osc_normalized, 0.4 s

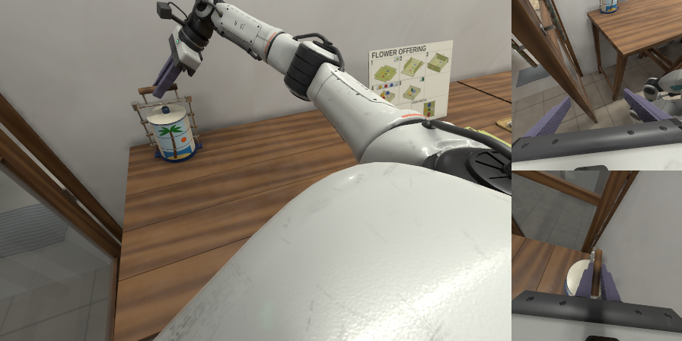R 717 -335 1028, 50 49 -71, 83 -50 24, 16. L 262 370 914, 50 -50 -71, -71 -71 0, 128. Base. Head -50 45. Camera 122 -62 1297, 45 -54 -71, -77 -64 0

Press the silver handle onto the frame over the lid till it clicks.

[0.000, 0.004, -0.064, 0.000, 0.000, 0.000, 1.00, 0.000, 0.000, 0.000, 0.000, 0.000, 0.000, -1.00, 0.000, 0.000, 0.000, 0.000, 0.000]
